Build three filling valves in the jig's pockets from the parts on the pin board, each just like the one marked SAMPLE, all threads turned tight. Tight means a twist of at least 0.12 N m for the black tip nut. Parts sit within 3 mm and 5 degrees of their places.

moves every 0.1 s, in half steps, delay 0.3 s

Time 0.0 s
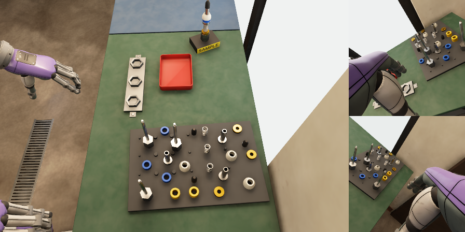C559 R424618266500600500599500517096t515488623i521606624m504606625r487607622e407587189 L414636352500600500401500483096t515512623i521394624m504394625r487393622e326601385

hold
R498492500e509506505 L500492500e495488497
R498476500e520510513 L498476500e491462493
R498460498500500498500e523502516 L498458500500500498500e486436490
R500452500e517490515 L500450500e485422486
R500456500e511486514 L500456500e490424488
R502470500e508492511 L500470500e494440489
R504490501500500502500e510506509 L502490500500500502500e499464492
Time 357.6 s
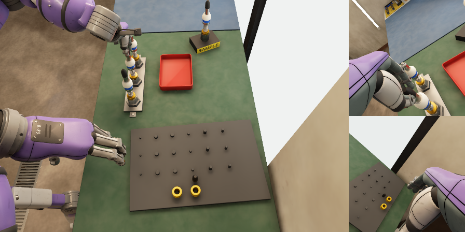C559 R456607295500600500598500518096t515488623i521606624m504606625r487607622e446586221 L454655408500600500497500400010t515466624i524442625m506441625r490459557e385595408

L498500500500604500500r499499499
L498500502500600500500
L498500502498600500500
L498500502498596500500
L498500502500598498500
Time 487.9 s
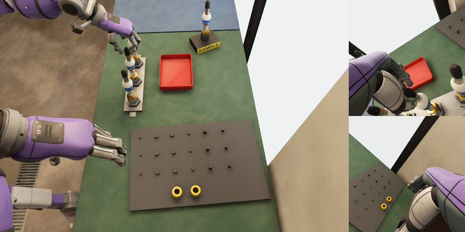C559 R456607294500600500598500518096t515488623i521606624m504606625r487607622e445584220 L453655409500600500401500488023t515472624i523434625m506434625r490460566e355610415

L498502498
Li500505500m500504500
Lt499496500i500505500m500504500
Lt499496500i500505500m500504500
Lt499500500i500501500m500499500
Lt501488496i499505498m500504498r500500499
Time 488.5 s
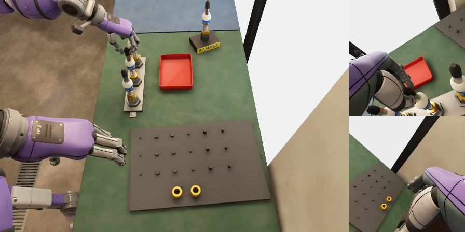C559 R456607294500600500598500518096t515488623i521606624m504606625r487607622e445584220 L453655408500600500401500488014t516467624i523439625m506438625r490460566e355610415

Lt503476490i498511495m500510495r500500497
Lt504468485i497516493m499515493
Lt504470486r500500497
L500498500500502500500i497517494m499515493r500500497
L500498500500510500500i498517493
L500498502500516500500r500500497
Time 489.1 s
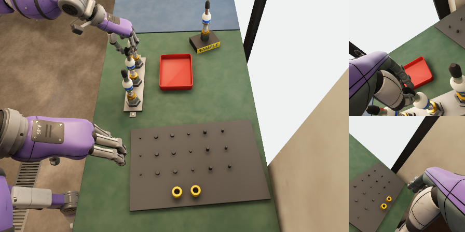C559 R456607294500600500598500518096t515488623i521606624m504606625r487607622e445584220 L453655408500600500401500488009t515464624i523441625m505440625r490460563e355610415

L500498502500518500500
L500498500500518500500i496513494m501515492r500499497
L500498500500518500500
L500498500500518500500t502474488i497512495m501514493r500499498
L500500500498516500500t501480492i498510497m501511495r500499498
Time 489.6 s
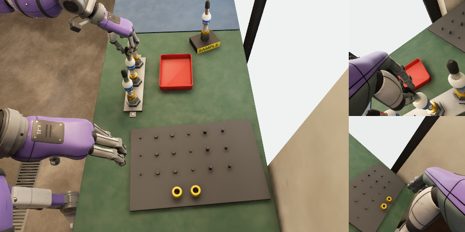C559 R456607295500600500598500518096t515488623i521606624m504606625r487607622e445584220 L453655409500600500400500499006t516463623i525443624m504440625r490459559e355610415

L500500500498516500500
L498500498500516500500r500499499
L498500500500514500500t499480492
L500500500500512500500t499478491i498511495
L500500500500512502500t499475489i497513494m499512494
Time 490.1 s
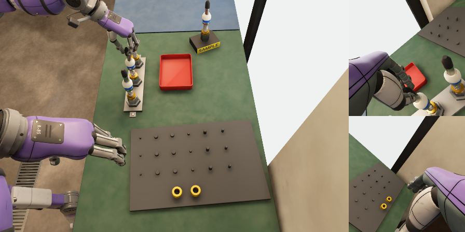C559 R456607294500600500598500518096t515488623i521606624m504606625r487607622e445584220 L453655409500600500401501516008t518464624i524442625m506440625r490458556e355610415

L500500500500512502500t499472487i497514494m499513494
L500500500500512500500t499471486i497515494m499514493
L500500500500512500500
L500498500500512500500t498471486
L500498500500510500500
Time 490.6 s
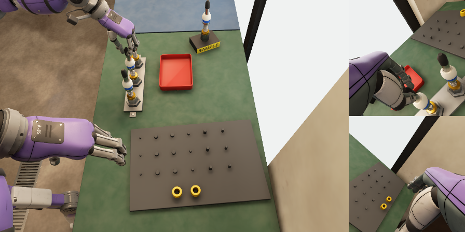C559 R456607294500600500598500518096t515488623i521606624m504606625r487607622e445584220 L453655409500600500403500525007t518464624i524442625m505441624r490457555e356611415

L500498500500508500500
L500498500500510502500
L500500500500510502500
L500500500500508500500t496473487m501514493
L500498500500506500500
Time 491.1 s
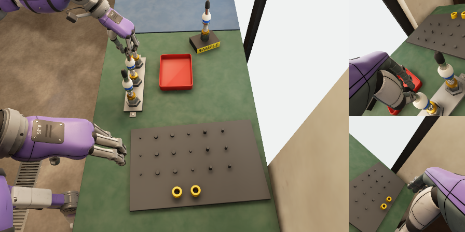C559 R456607294500600500598500518096t515488623i521606624m504606625r487607622e445584220 L453655409500600500406500534005t519462623i525443625m504441624r490457555e357611415

L500498500500506500500
hold
hold
Lt494473487
hold
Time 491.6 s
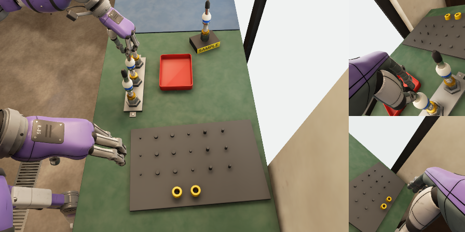C559 R456607295500600500598500518096t515488623i521606624m504606625r487607622e445584220 L453655409500600500408500540005t519462623i525443625m504442624r490457555e358611415

hold
hold
Lt493473486m501515492
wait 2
Lt495486494i497507497m501508496
Lt500501500i500501500m500501500
Li500499500m500499500
Lt500501500i500499500m500498500
L500498500t499501500i500498500m500497500
Lt499502500i500497500m500497500
Lt497507500i500493500m501494500r500501504
Lt496508500i499494500r500503506
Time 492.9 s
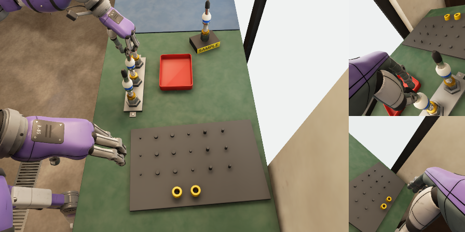C559 R456607294500600500598500518096t515488623i521606624m504606625r487607622e445584220 L453655409500600500408500540009t520465624i525441625m504440625r490457555e359611415

Lt496505500i499496500m502498500r500502508
Li499499500
Lr500500504
hold
Lr500500502
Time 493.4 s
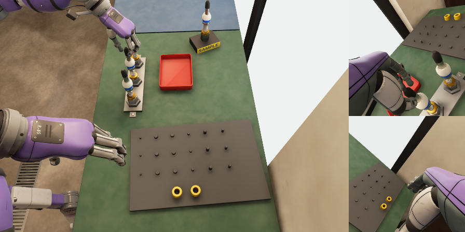C559 R456607294500600500598500518096t515488623i521606624m504606625r487607622e445584220 L453655409500600500408500540024t516472624i525434625m505433625r490460561e359611415

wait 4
L500502500
hold
hold
hold
Lt500497500i500504500m500504500
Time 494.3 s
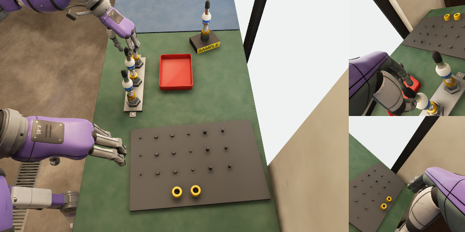C559 R456607294500600500598500518096t515488623i521606624m504606625r487607622e445584220 L453655409500600500408500540024t515473624i524434625m506434625r490460566e359611415

hold
Li500504500
Lt500497500i500505500m500504500
hold
L500500502t500497500i499505500m500504500
Li499505500m500498500
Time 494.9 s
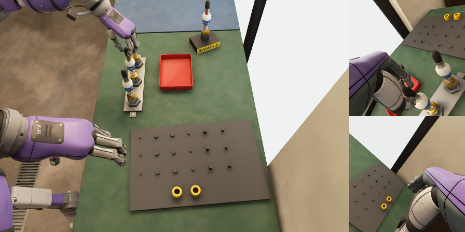C559 R456607294500600500598500518096t515488623i521606624m504606625r487607622e445584220 L453655409500600500408500540017t515470624i524438625m506438625r490460566e359611415

L500500500t500499500i499501500m500501500
Lt500493498i499503498m500503498r500500498
Lt501491497i499504498m500505498r500500497
L500500500500498500500t501493498i500503499m500503499
L500500500500492500500t501493498i499504499m500503499r500500497
L500500500500486500500i499505498m500504499r500500497
L500500500500482500500t501492498i499506498m500505498
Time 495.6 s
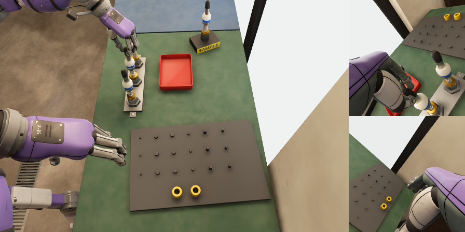C559 R456607294500600500598500518096t515488623i521606624m504606625r487607622e445584220 L453655409500600500408500540011t515467624i523442625m506441625r490460564e359611415

L500500500500482500500t501491498r500500497
L500500500500484500500
L500500500500488500500t502490497r500499497
hold
Lr500499498
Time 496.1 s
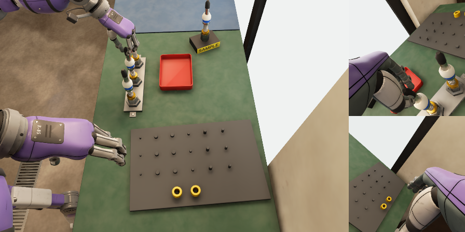C559 R456607294500600500598500518096t515488623i521606624m504606625r487607622e445584220 L453655409500600500404500529011t514467624i524443625m506441625r490460560e357611415

hold
Lm499506498r500499499
Lt501495499i499503499m500503499
Lt500500501i500501500m501500500r500500501
L500500500500498500500t500501500i500499500m500499500r500501501
Lt500501500i500498500m500498500
L500490500t500502499i500497500m500498500
L500472500500502500500t500503500i500497500m500497500
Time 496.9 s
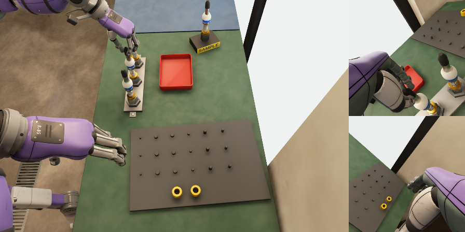C559 R456607294500600500598500518096t515488623i521606624m504606625r487607622e445584220 L453655409500600500403500524012t514468624i524442625m507440625r490458556e356611415

L500456498t501506500i500491500m500493500r500501503
L499454494500498500500r500501506
L501464480500494500500
L501480457500488500500r500500505
L501494435500482500500r500500503
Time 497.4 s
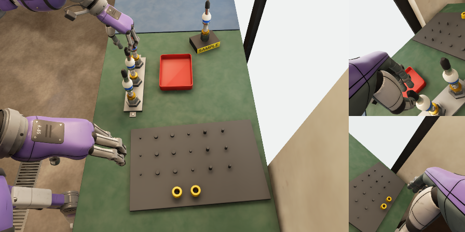C559 R456607294500600500598500518096t515488623i521606624m504606625r487607622e445584220 L453649409500600500403500524023t515473624i524435625m506434625r490459559e357610415

L500500417500476500500
L500502415500476500500r500500501
L500504429498480500500r500500501
L500514453498486500500
L500530476498492500500
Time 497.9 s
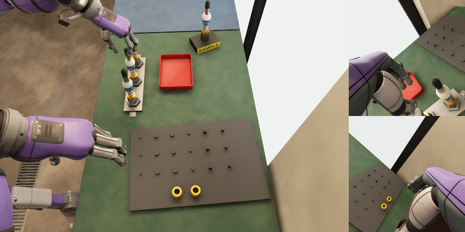C559 R456607294500600500598500518096t515488623i521606624m504606625r487607622e445584220 L453645396500600500401500511029t515475624i524431625m507431625r490460565e357610415

L500538490
L500538498
L500530500
L500520500
L500510500
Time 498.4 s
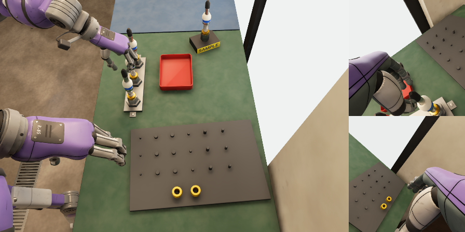C559 R456607294500600500598500518096t515488623i521606624m504606625r487607622e445584220 L453650385500600500400500500029t515475624i524431625m507431625r490460566e360611415

hold
hold
hold
Lt500496500i500505500m500505500
hold
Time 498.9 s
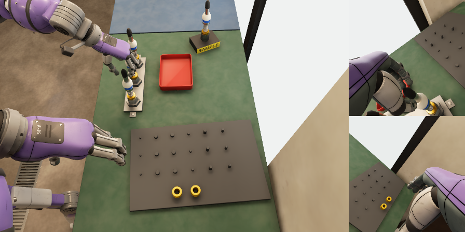C559 R456607294500600500598500518096t515488623i521606624m504606625r487607622e445584220 L453655385500600500400500500029t515475624i524431625m507431625r490460566e360612415

Li500505500m500505500
Lt500497500i500506500m500505500
Lt500497500i500505500m500505500
Lt500497500i500506500m500505500
Lt500497501i500506500m500506500
Lt500499501i500506500m500501500
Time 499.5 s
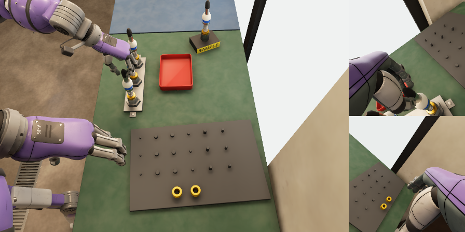C559 R456607294500600500598500518096t515488623i521606624m504606625r487607622e445584220 L453655385500600499400500500017t515470624i524439626m507438625r490460566e360612415

Lt500494498i499503498m500503498
Lt502480492i498507496m499508495r500500497
Lt503471487i497512494m499514493
L500500500t503478492i497510496m499511495r500500497
L500500500500504500500t502479492i497511496m499513495r500500497
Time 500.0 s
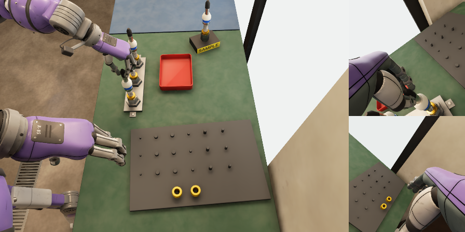C559 R456607294500600500598500518096t515488623i521606624m504606625r487607622e445584220 L453655385500600499400500500010t515467624i524444625m506442625r490460565e360612415

L498500500500512500500t502478491m499513494r500500497
L498500502500518500500i498512495r500500497
L500500502500520500500t502476490r500500497
L500500500500520500500i497513495m499513494
L500500500500522500500t501475490r500499498
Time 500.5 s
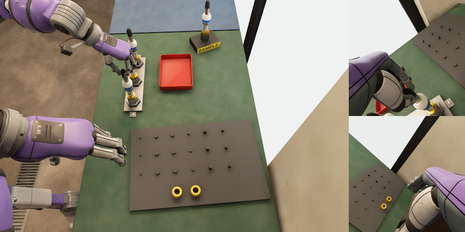C559 R456607294500600500598500518096t515488623i521606624m504606625r487607622e445584220 L453655385500600500400500506008t516466624i524444625m506442625r490460561e359612415

L500500500500520500500m499513493r500499498
L500500500500518500500t501475489
L500500500500518500500i497514494r500499499
L500500500500518500500e502492502
L500498500500516500500r500499499
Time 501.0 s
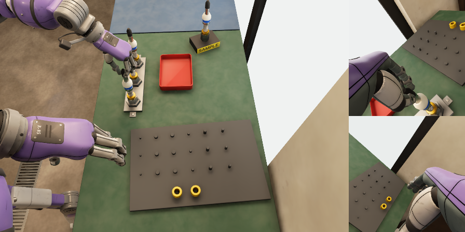C559 R456607294500600500598500518096t515488623i521606624m504606625r487607622e445584220 L453655385500600500403500524007t517466624i524444625m504443625r490459557e359612415

L500498502500516500500
L500500500500516500500t499476490i496512495m501514493r500499499
L500498500500514500500
L500498500500512502500t497480491i497511495m502512494
L500500500500514502500t498476490i497513494m501513493
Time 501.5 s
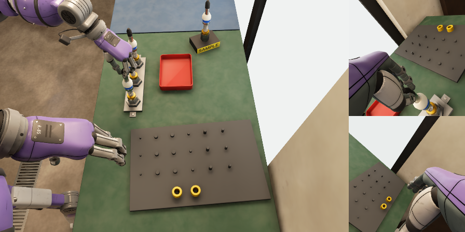C559 R456607294500600500598500518096t515488623i521606624m504606625r487607622e445584220 L453655385500600499408501539006t518465623i525445625m504443625r490458556e360611415

L498500500500514500500t497473488i496515493m501515492
L498500500500512500500t497472487i495516493
L498500500500510500500t496472487
L498500498500510502500
L498500498500510502500t494472487i497519492m499514493
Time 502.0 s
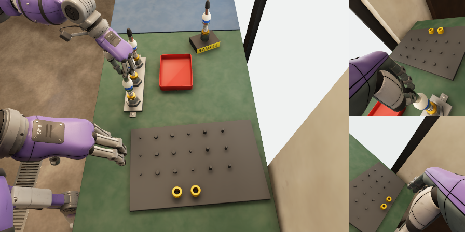C559 R456607295500600500598500518096t515488623i521606624m504606625r487607622e445584220 L453655385500600500413501549007t519465623i524443625m505443625r490457555e361611415

L498500498500510502500
L498500498500510500500
L500500500500508500500t492472486i496518492m499515492
hold
hold
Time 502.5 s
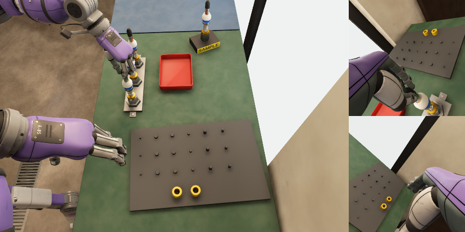C559 R456607294500600500598500518096t515488623i521606624m504606625r487607622e445584220 L453655385500600500417500556007t520465623i525443626m506443625r490457555e362611415

Lt494474487i495513494m502516491
L500498500t494475488m503518490
hold
Lt497487495i498506498m503511495
Lt501500500i501500500m501500500
Lt501501500i501499500m501499500
Lt500501500i500499500m500499500
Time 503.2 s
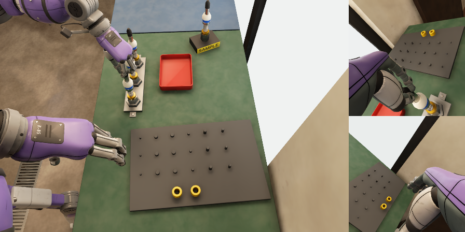C559 R456607294500600500598500518096t515488623i521606624m504606625r487607622e445584220 L453655385500600500419500558003t516463622i524447624m501443625r490457555e362611415

Lt499502499i500499499m500499499
Lt499503499i500498499m500498499
Lt499507501i500490500m501494500r500502504
Lt498507502i498488501m502494500r500501505
Lt498505501m503496500r500501505
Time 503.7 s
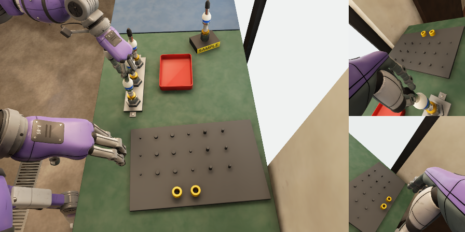C559 R456607294500600500598500518096t515488623i521606624m504606625r487607622e445584220 L453655385500600500419500558009t517466623i526445624m502439625r490457555e363611415

Lt499501501i498497501m503499500r500501506
Lr500501505
Lr500501504
Lm501500500
hold
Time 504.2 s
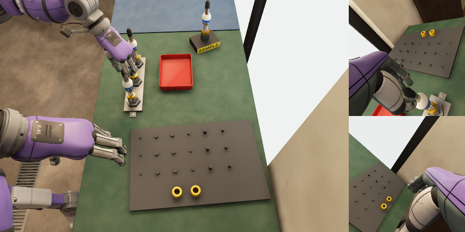C559 R456607294500600500598500518096t515488623i521606624m504606625r487607622e445584220 L453655385500600500419500558024t515472624i524433625m505434625r490459563e363611415

Lr500500501
L500500500500498500500t500501500
L500500500500492500500
L502500500500476500500
L500500500500454500500
L500500500500438500500
L500500498500430500500
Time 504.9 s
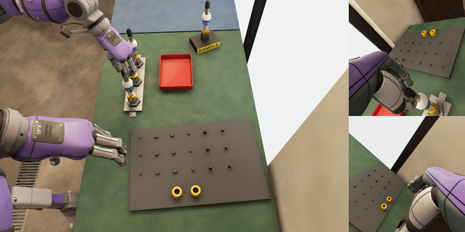C559 R456607294500600500598500518096t515488623i521606624m504606625r487607622e445584220 L453655385500600500416500555024t515473624i524434625m506434625r490460566e362611415

L502500498498444500500
L502500500498470498500
hold
hold
hold
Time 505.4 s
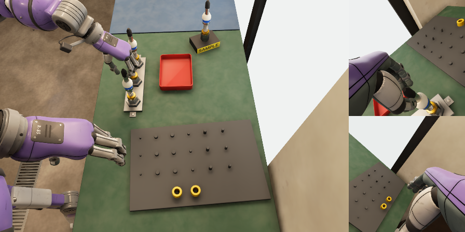C559 R456607294500600500598500518096t515488623i521606624m504606625r487607622e445584220 L453655385500600500401500510024t515473624i524434625m506434625r490460566e360611415

L498500498t500495500i500505500m500505500
hold
L498500500t500495500i500505500m500505500
Lt500495500i500505500m500505500
L498500500500500502500t500496500i500505500m500501500
Lt499500500m500499500
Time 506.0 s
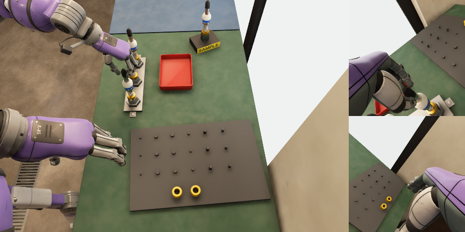C559 R456607294500600500598500518096t515488623i521606624m504606625r487607622e445584220 L453655385500600500400501507017t515469624i524437625m506437625r490460566e359611415

Lt501489496i499505498m500506497r500500499
Lt502478491i498510496m499512495r500500497
L500500500500508500500t503477491i498510496m499512495
L502500500500514498500i498510496m499512495r500500497
L500498500500518498500r500500497
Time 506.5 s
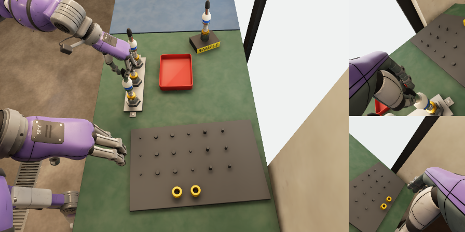C559 R456607294500600500598500518096t515488623i521606624m504606625r487607622e445584220 L453655385500600500400500507010t515466624i524442626m507439625r490460566e359611415

L500498502500518500500t502480492r500500497
L500500502500520500500r500500497
L500500500500520500500
L500498500500518500500t500480492i497510496r500499497
L500498500500516500500
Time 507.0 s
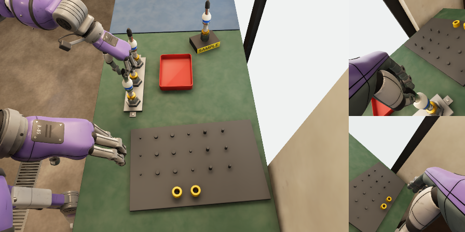C559 R456607294500600500598500518096t515488623i521606624m504606625r487607622e445584220 L453655385500600500402500520008t517464624i524442625m506441625r490460561e359611415

L500500500500514500500
L500500500500514500500t498480492i498511496r500499498
L500500500500514500500t498477491i498513495m500511495
L500500500500514500500t498474489i498515494m500513494r500499499
L498500500500514500500t498471486i497516493m500514493
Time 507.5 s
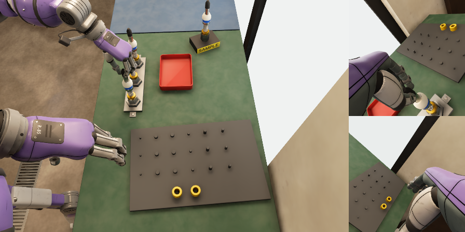C559 R456607294500600500598500518096t515488623i521606624m504606625r487607622e445584220 L453655385500600500406500535008t518464624i523441625m505441625r490459557e359611415

L498500498500514500500
L500500500500512500500t497472487
L500500500500512502500t496472487
L500500498500512502500
L498500498500510500500
